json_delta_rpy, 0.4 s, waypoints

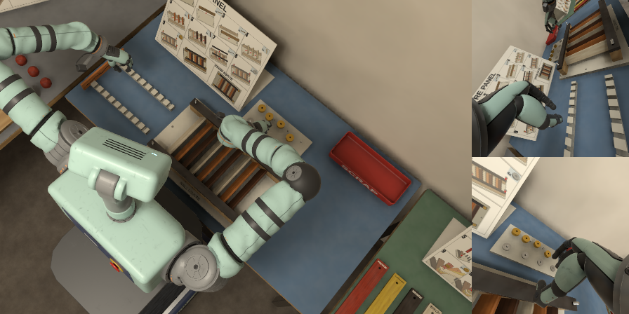R 488 -49 947, 0 1 -100, 94 -35 0, 31, tips 13 9 93, 13 67 92, 5 36 62. L 356 402 981, 0 0 -100, -70 71 0, 5, tips 13 -26 105, 13 -52 106, 6 -36 62. Base. Camera 5 -306 2305, 27 18 -95, 67 -74 5

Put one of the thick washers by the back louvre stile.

{"right": {"position": {"x": 46.9, "y": -73.0, "z": -3.4}, "rotation": {"roll": -0.6, "pitch": 0.2, "yaw": -31.0}, "grip": 0.26, "thumb": {"thumb_x": 0.3, "thumb_y": 6.0, "thumb_z": -2.9}, "index": {"index_x": 0.9, "index_y": -6.5, "index_z": -0.7}, "middle": {"middle_x": 0.0, "middle_y": 0.0, "middle_z": -0.6}}, "left": {"position": {"x": 0.1, "y": -0.6, "z": 0.2}, "thumb": {"thumb_x": 0.1, "thumb_y": -0.6, "thumb_z": 0.0}, "index": {"index_x": 0.0, "index_y": 0.2, "index_z": -0.1}, "middle": {"middle_x": 0.0, "middle_y": 0.0, "middle_z": 0.1}}, "base": {"forward": 0.3, "left": 0.2, "turn_left": 0.0}}
